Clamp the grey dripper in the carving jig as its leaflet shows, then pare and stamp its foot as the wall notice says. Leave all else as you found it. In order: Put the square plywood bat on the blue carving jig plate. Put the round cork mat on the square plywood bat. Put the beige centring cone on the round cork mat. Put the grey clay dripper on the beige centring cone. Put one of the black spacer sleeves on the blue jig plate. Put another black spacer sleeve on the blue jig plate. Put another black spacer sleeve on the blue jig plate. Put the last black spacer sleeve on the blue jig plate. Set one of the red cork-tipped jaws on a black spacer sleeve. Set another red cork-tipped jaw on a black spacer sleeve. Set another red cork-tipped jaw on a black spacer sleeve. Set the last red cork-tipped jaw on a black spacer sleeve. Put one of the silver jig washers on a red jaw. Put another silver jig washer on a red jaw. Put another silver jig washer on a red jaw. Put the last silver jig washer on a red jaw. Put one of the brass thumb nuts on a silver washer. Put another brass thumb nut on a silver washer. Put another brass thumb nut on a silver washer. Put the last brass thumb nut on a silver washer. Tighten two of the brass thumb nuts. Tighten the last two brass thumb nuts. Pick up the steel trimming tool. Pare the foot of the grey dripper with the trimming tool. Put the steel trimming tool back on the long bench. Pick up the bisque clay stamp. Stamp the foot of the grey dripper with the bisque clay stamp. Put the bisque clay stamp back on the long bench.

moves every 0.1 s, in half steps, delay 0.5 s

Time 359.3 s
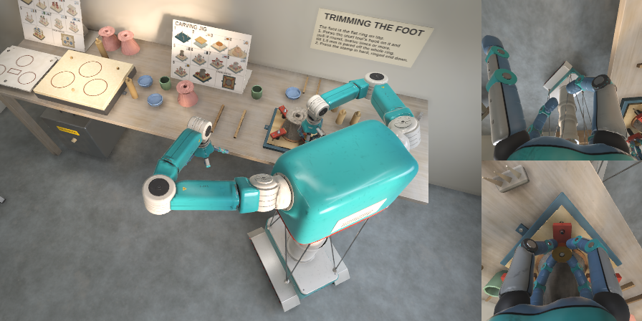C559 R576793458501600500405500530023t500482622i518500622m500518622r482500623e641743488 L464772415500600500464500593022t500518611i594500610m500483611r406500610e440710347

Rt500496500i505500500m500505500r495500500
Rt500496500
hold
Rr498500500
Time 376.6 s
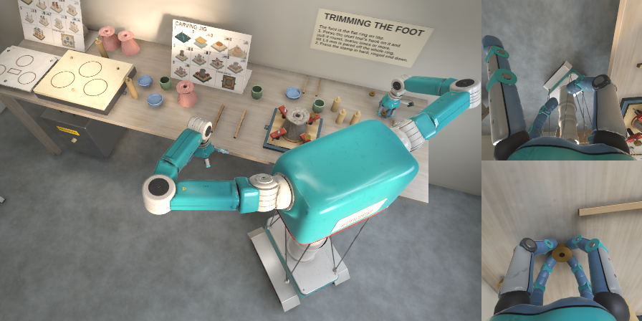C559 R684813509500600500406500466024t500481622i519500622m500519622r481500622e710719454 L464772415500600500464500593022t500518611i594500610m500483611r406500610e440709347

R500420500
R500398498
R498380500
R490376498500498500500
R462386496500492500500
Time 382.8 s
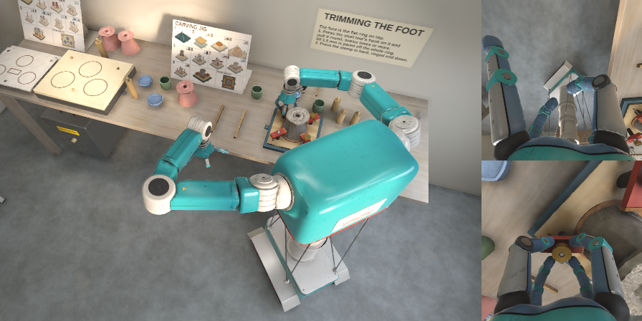C559 R554793500500600500470500405037t500474623i525500623m500525623r475500623e626740487 L464772415500600500464500593022t500518611i594500610m500483611r406500610e440709347

R512402513500502498500
R551420520502510498500
R593452527502518498500
R620478534502522498500
R624492535504522501500e611492504
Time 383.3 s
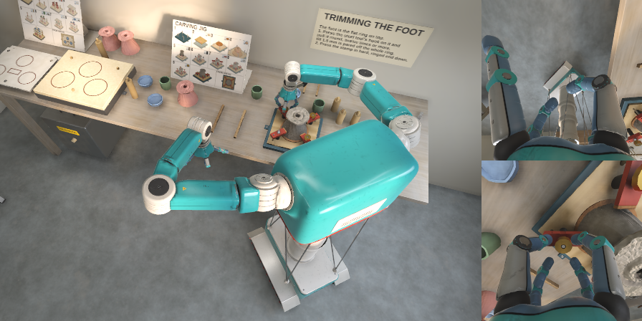C559 R554786500500600500470500405043t500472623i528500623m500528623r472500623e626737487 L464772415500600500464500593022t500518611i594500610m500483611r406500610e440709347

R622498533504522499500
R622498533504522499500
R622498533504522499500
R622498535502522500500
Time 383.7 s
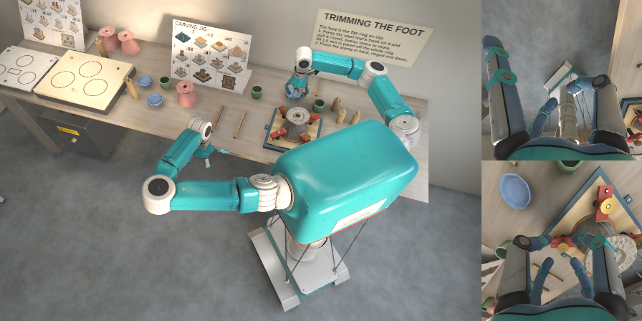C559 R567771506500600501461502408044t500472623i528500623m500529623r472500623e634730490 L464772415500600500464500593022t500518611i594500610m500483611r406500610e440709347

R620496534502524500500
R620496534504524499500
R622498535504522499500
R622498535504522501500
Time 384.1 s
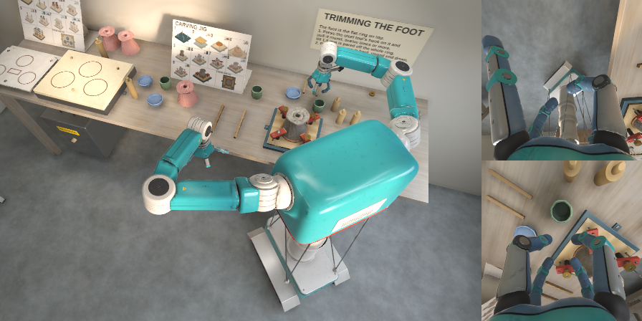C559 R597771514501600505445505417044t500472623i528500623m500529623r472500623e664728488 L464772415500600500464500593022t500518611i594500610m500483611r406500610e440709347

R622498535504522501500
R622496535506522501500
R622498535506522499500
R622500535504522499500e540474461
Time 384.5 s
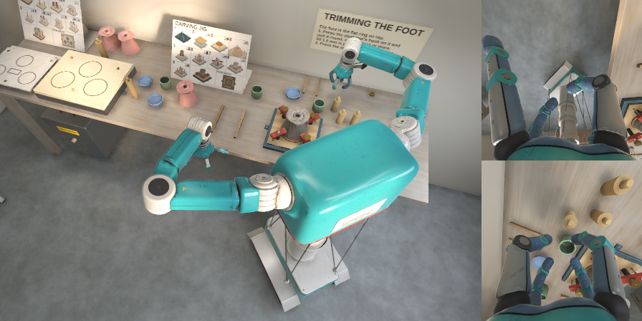C559 R620771521502600507433507426044t500472623i528500623m500529623r472500623e679726482 L464772415500600500464500593022t500518611i594500610m500483611r406500610e440709347

R616510534504522501500
R606524530504520501500
R581552522504514501500
R556574517504510501500
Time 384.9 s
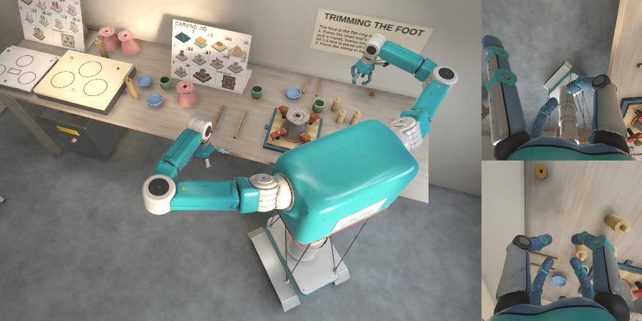C559 R646771529503599510422508438044t500472623i528500623m500529623r472500623e694722473 L464772415500600500464500593022t500518611i594500610m500483611r406500610e440709347

R529586508
R512586502500502500500
R502572500
R500554498
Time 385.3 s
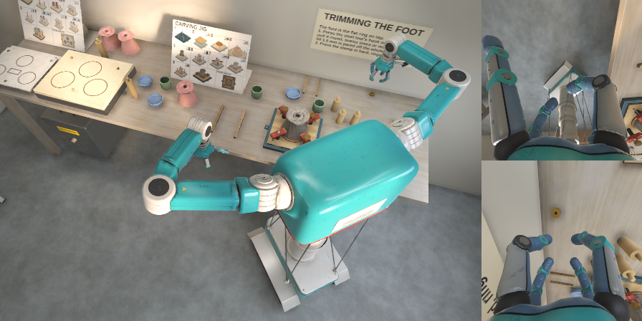C559 R671777536504599513413510452044t500472623i528500623m500529623r472500623e702719465 L464771415500600500464500593022t500518611i594500610m500483611r406500610e440709347

R500528498
R500508498
hold
hold
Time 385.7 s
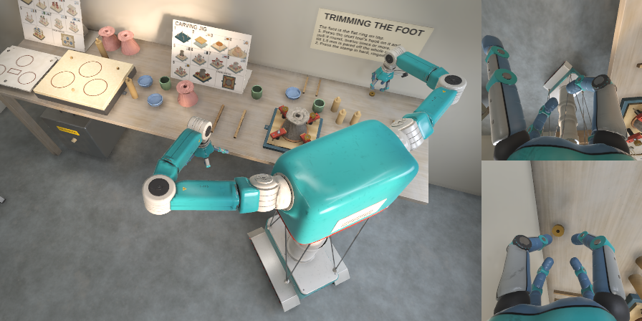C559 R675794538504599513412510454044t500472623i528500623m500529623r472500623e702725465 L464772415500600500464500593022t500518611i594500610m500483611r406500610e440709347

R502506509
R506514520
R507516524
R508514520
R506508511
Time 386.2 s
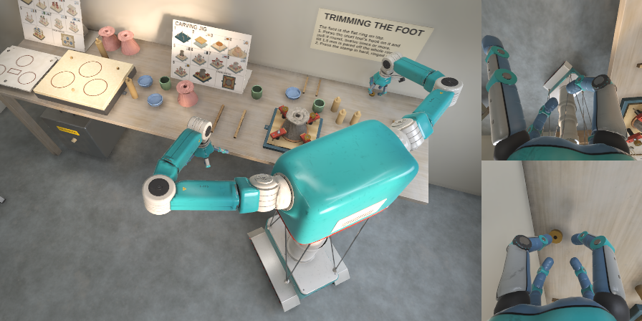C559 R675799537504599513412510454044t500472623i528500623m500529623r472500623e701728466 L464772415500600500464500593022t500518611i594500610m500483611r406500610e440709347

hold
hold
hold
R500510498
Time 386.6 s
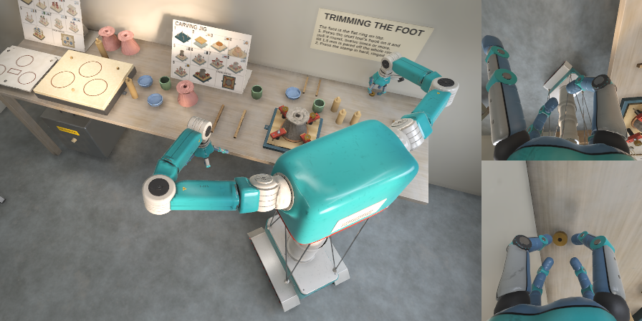C559 R677803541504599513412510454044t500472623i528500623m500529623r472500623e698732468 L464772415500600500464500593022t500518611i594500610m500483611r406500610e440709347

R500524498
R500528498
R498526500
R498524498
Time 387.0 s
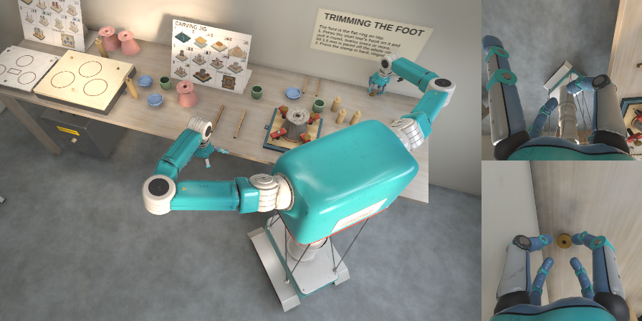C559 R677804542504599513412510454044t500472623i528500623m500529623r472500623e698733469 L464772415500600500464500593022t500518611i594500610m500483611r406500610e440709347

R500520498
R500510498
R500502500
hold
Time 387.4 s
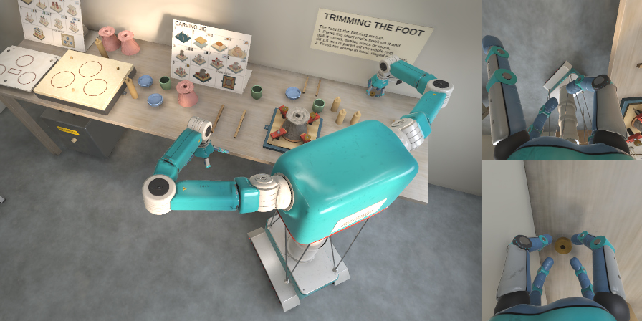C559 R677809542504599513412510454044t500472623i528500623m500529623r472500623e697735469 L464772415500600500464500593022t500518611i594500610m500483611r406500610e440710347

hold
Rt500508500i492500500m500493500r508500500
Rt500512500i489500500m500489500r512500500
Rt500512500i488500500r512500500
Rt500505500i490500500m500490500r506500500
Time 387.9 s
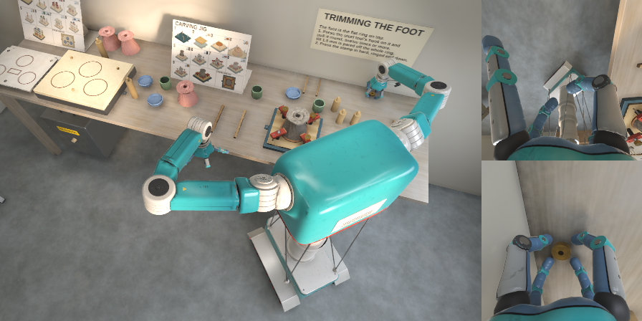C559 R677812542504599513412510454044t500472623i528500623m500529623r472500623e696737469 L464772415500600500464500593022t500518611i594500610m500483611r406500610e440709347

Rt500500499i495500500m500498500r501500499
Rt500504498i496500498m500496498r506500497
Rt500509496i490500495m500490495r513500494
Rt500513495i485500492m500484492r518500492
Rt500512495i484500492r518500492
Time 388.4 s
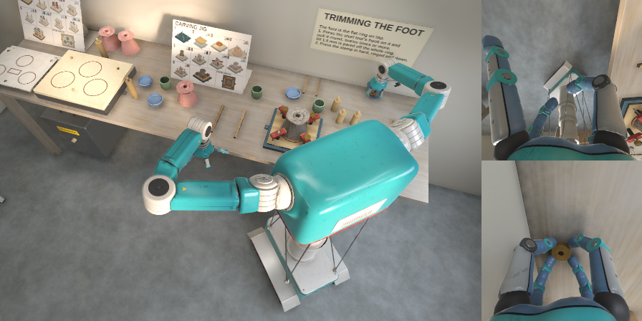C559 R677812542504599513412510454025t500482624i520500623m500521623r481500624e696737470 L464772415500600500464500593022t500518611i594500610m500483611r406500610e440710347

Rr517500492
hold
hold
R500478498
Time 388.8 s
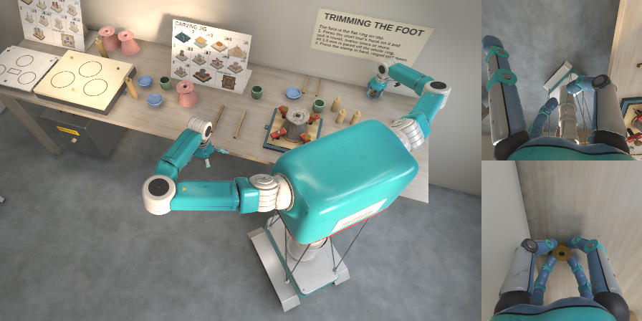C559 R677812542504599513412510454024t500482623i519500623m500520623r481500623e696737470 L464772415500600500464500593022t500518611i594500610m500483611r406500610e440710347

R500454498
R502422500e514456493
R500402498e514448493
R502386500e512442490
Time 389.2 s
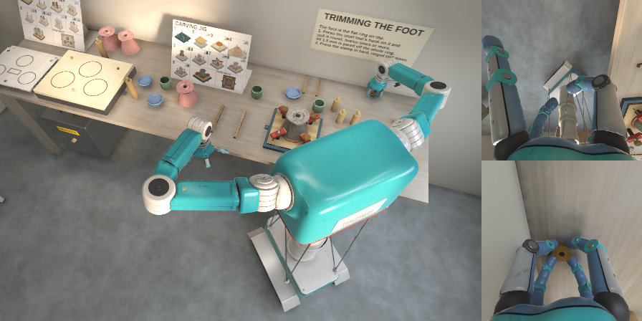C559 R677812542504599513412510454023t500483623i518500623m500519622r482500623e696737470 L464772415500600500464500593022t500518611i594500610m500483611r406500610e440710347

R500378500e507446495
R497376495500502500500
R484386489
R449428469500508500500
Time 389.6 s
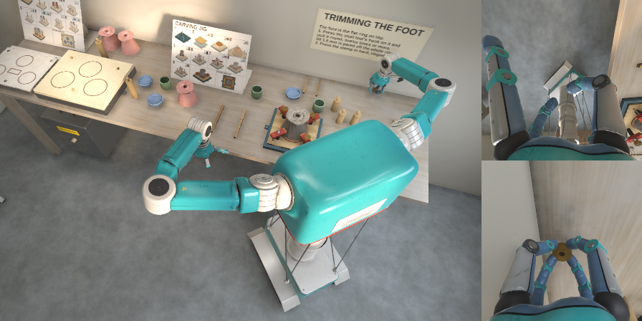C559 R677801542504599513412510454023t500483623i518500623m500519622r482500623e698732469 L464772415500600500464500593022t500518611i594500610m500483611r406500610e440710347

R412472450500516500500
R396496438498518502500
R392498437498518502500
R392498437500518502500
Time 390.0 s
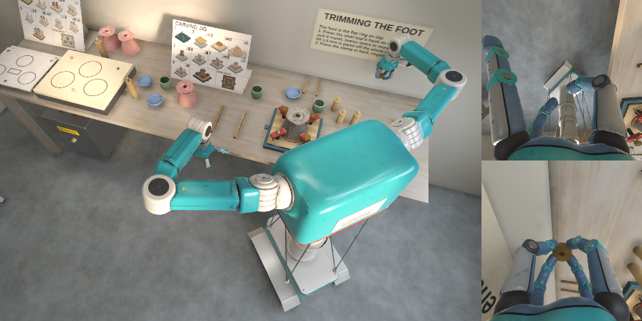C559 R676776542504599513411510455023t500483623i518500623m500519622r482500623e700721467 L464772415500600500464500593022t500518611i594500610m500483611r406500610e440709347

R392498437500518502500
R392496437500520502500
R394498438498520500500e453516540
R394498438498518502500
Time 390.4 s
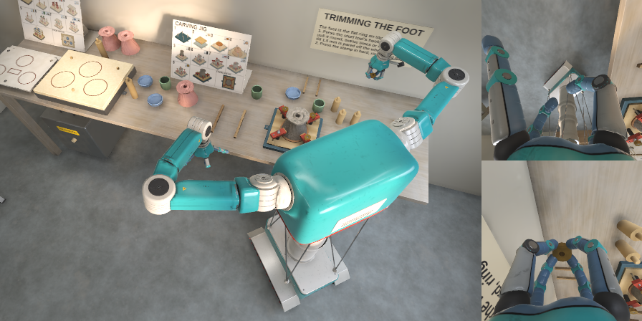C559 R655770530506599512406510466023t500483623i518500623m500519622r482500623e699718468 L464772415500600500464500593022t500518611i594500610m500483611r406500610e440709347

R394498438500518502500
R394498440500520502500
R394498440500520500500e412516543
R392496437500518500500e404496540
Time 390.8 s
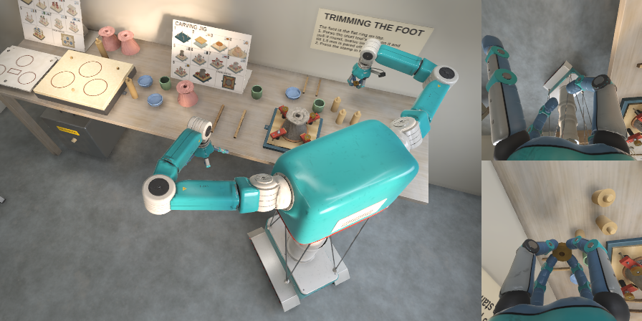C559 R634770518507599512403509478023t500483623i518500623m500519622r482500623e694721473 L464772415500600500464500593022t500518611i594500610m500483611r406500610e440709347

R392496437498518502500e403480534
R394498438498520502500e399480527
R396498440500520502500e394488519
R394498438500518500500e385480512
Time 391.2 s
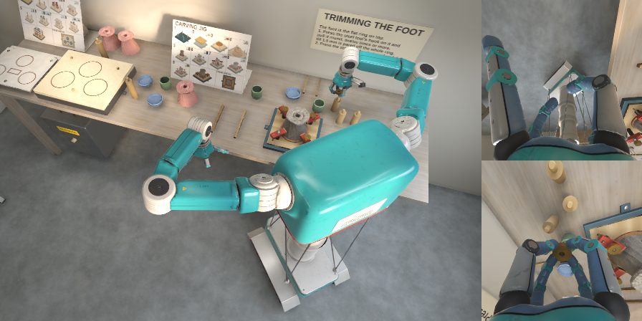C559 R611770505508599510401509491023t500483623i518500623m500519622r482500623e680725482 L464771415499600500464500593022t500518611i594500610m500483611r406500610e440709347

R394498438500518500500e383484503
R394494440500518500500e383492493
R394498440500520502500
R394496440502520502500
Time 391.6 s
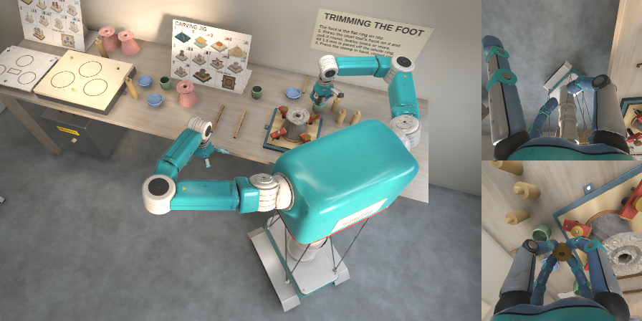C559 R588770492510599508401509505023t500483623i518500623m500519622r482500623e658723490 L464771415499600500464500593022t500518611i594500610m500483611r406500610e440709347

R400502441502518500500
R422520454500512500500
R449540469500508500500
R478550485
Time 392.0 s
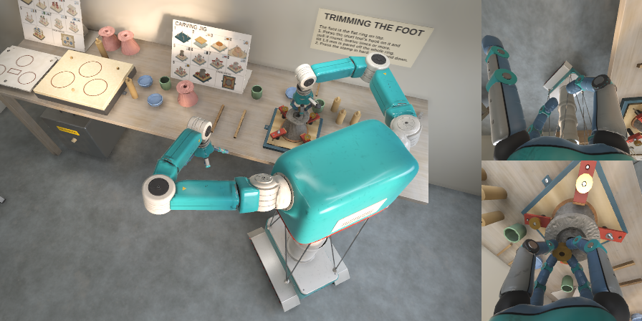C559 R565770479512599507402510518023t500483623i518500623m500519622r482500623e633720490 L464771415499600500464500593022t500518611i594500610m500483611r406500610e440709347

R495546495
R500526498
hold
R500498500
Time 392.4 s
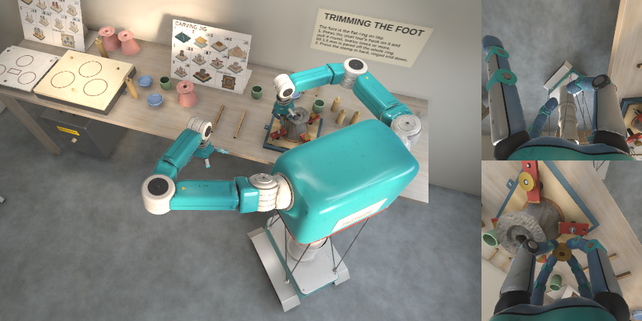C559 R545775468513599506405511530023t500483623i518500623m500519622r482500623e609723483 L464772415500600500464500593022t500518611i594500610m500483611r406500610e440709347

hold
R502500500
R500508498
R501520496
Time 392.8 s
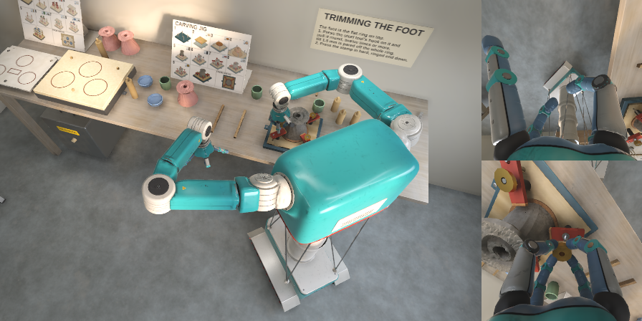C559 R544781467513599506405510530023t500483623i518500623m500519622r482500623e608727482 L464772415500600500464500593022t500518611i594500610m500483611r406500610e440709347

R500526498
R500524498
R500516498
R500508498
R500506500
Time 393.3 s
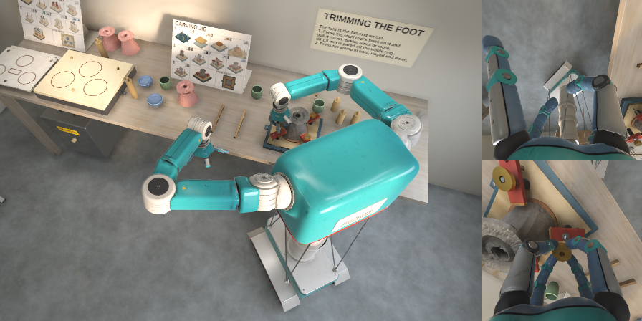C559 R544783467513599506405510530023t500483623i518500623m500519622r482500623e608728482 L464772415500600500464500593022t500518611i594500610m500483611r406500610e440709347

R500508500
R500512498
R500516498
R500510498
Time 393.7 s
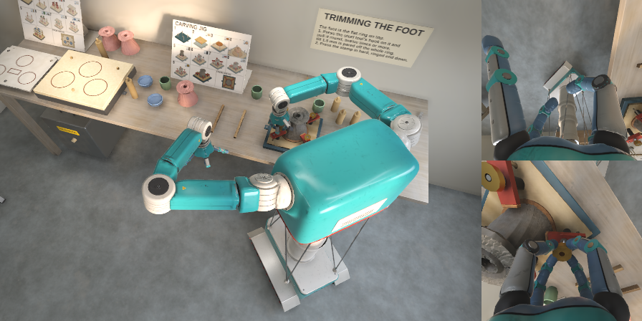C559 R544788467513599506405510530023t500483623i518500623m500519622r482500623e608731482 L464772415500600500464500593022t500518611i594500610m500483611r406500610e440709347

hold
hold
R500498498t500509496i488500495m499488495r512500495
Rt500503499i496500499m500496499r504500499
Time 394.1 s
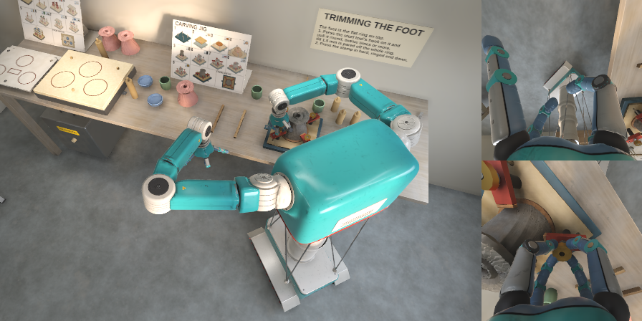C559 R544790467513599506405510530023t500483623i518500623m500519622r482500623e608732481 L464772415500600500464500593022t500518611i594500610m500483611r406500610e440709347

Rt500499500i501500500m500501500r499500500
Rt500498500i502500500m500502500r498500500
Rt500497500i503500500m500503500r497500500
Rt500496500i504500500m500504500r496500500
Rt500493500i506500500m500506500r495500500
Ri504500500m500503500
Ri503500500
hold
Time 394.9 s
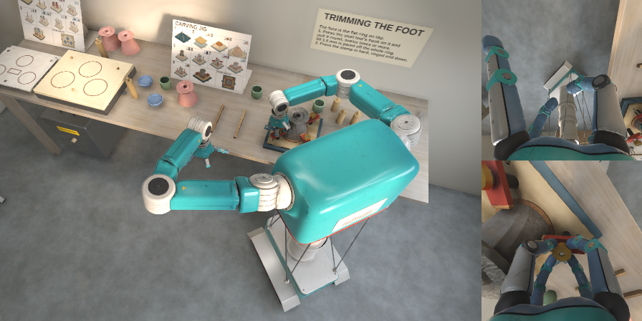C559 R544792467513599506405510530027t500481623i520500623m500521623r480500624e608733481 L464772415500600500464500593022t500518611i594500610m500483611r406500610e440709347

hold
hold
R498474498
R496448497e495468503
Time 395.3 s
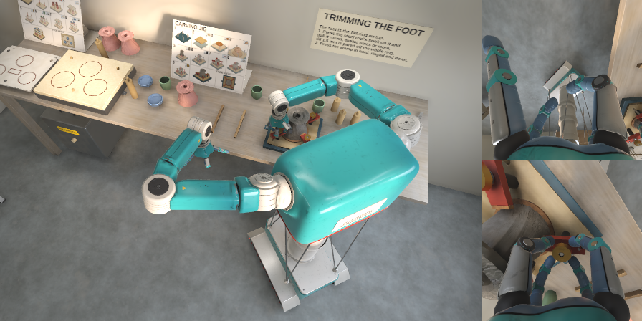C559 R544792467513599506405510530038t500474623i525500623m500526623r475500624e608733481 L464772415500600500464500593022t500518611i594500610m500483611r406500610e440709347

R496420497e497448505
R502406498e505448507
R543420509500500502500e541462520
R587450524497500504500e587480536
R614476531497500505500
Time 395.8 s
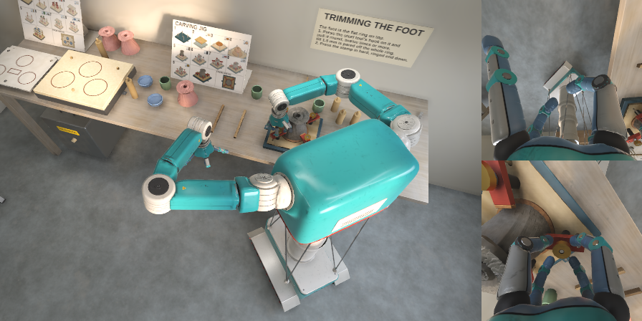C559 R544787467513599506405510530038t500474623i525500623m500526623r474500624e607730482 L464772415500600500464500593022t500518611i594500610m500483611r406500610e440709347

R618490532497500504500
R616492532497500504500
R618494532497500504500
R618496532497500504500
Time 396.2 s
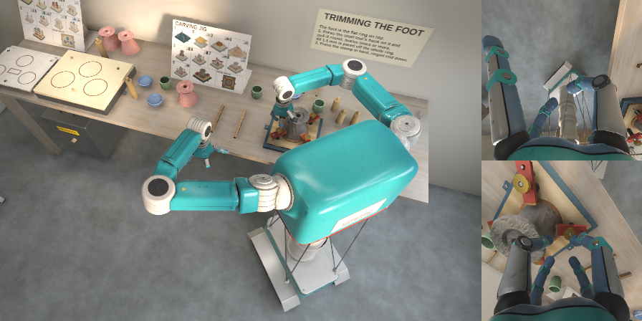C559 R549772468511599506405509530038t500474623i525500623m500526623r474500624e610722484 L464771415500600500464500593022t500518611i594500610m500483611r406500610e440709347

R618496532497500504500
R616494532497500504500
R618494534497500504500
R618494534497500504500
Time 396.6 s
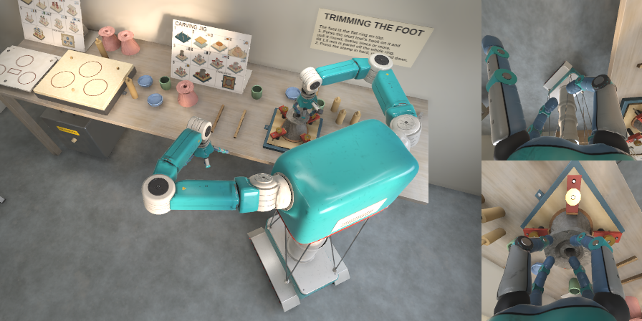C559 R577770477507600504405505530038t500474623i525500623m500526623r474500624e644722491 L464772415500600500464500593022t500518611i594500610m500483611r406500610e440709347

R616494532
R610494530498500502500
R598494528497500504500
R579496524
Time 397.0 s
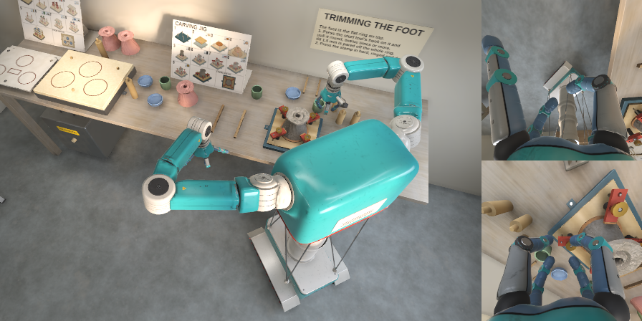C559 R602770484504600502405503530038t500474623i525500623m500526623r474500624e673720485 L464772415500600500464500593022t500518611i594500610m500483611r406500610e440709347

R556496515500500502500
R527496507
hold
R500498500
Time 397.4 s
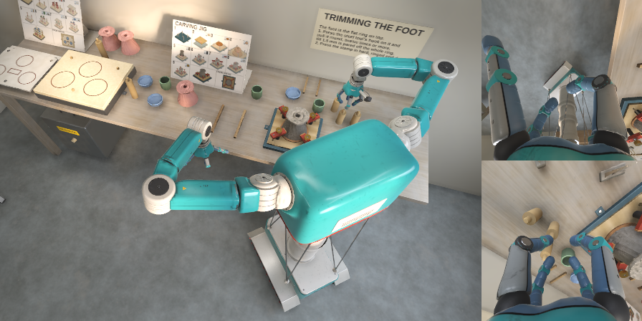C559 R623769490501600501405501530038t500474623i525500623m500526623r474500624e691715475 L464772415500600500464500593022t500518611i594500610m500483611r406500610e440709347

hold
B500500499
B500500491
B500500476
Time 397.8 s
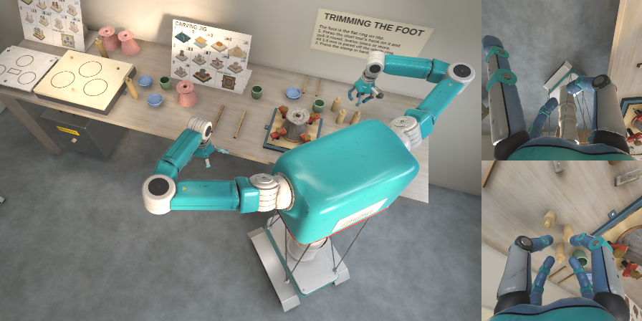C559 R633769493500600500404500530038t500474623i525500623m500526623r474500624e700711465 L464772415500600500464500593022t500518611i594500610m500483611r406500610e440709347

R503498496500502500500 L502498500 B500500458
R505498497 B500499445
B500497436
L500498502 B500496431
B500494432
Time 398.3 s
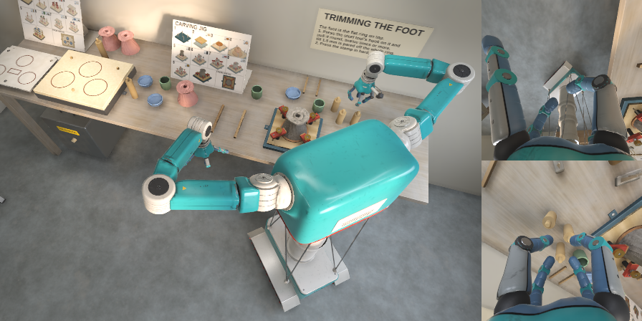C559 R634769493500600500405500530038t500474623i525500623m500526623r474500624e701711465 L464772416500600500465500594022t500518611i594500610m500483611r406500610e440709348

B500492441
B500490452
B500489468
B499487487
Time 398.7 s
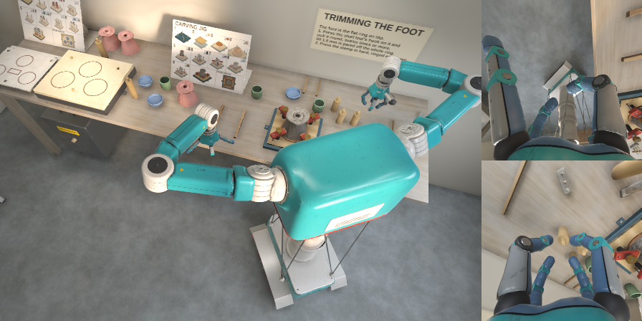C559 R652769482500600500412500547038t500474623i525500623m500526623r474500624e715711440 L472772435500600500481500598022t500518611i594500610m500483611r406500610e436709377

R498498502 L499498496
R498496498
hold
hold
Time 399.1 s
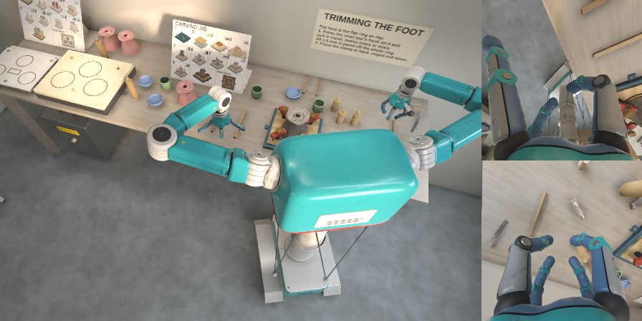C559 R667769471500600500420500560038t500474623i525500623m500526623r474500624e721711423 L481771452500600500496500600022t500518611i594500610m500483611r406500610e436709396

hold
hold
B500500500
Lt500504504i500500499m500495505r500500499
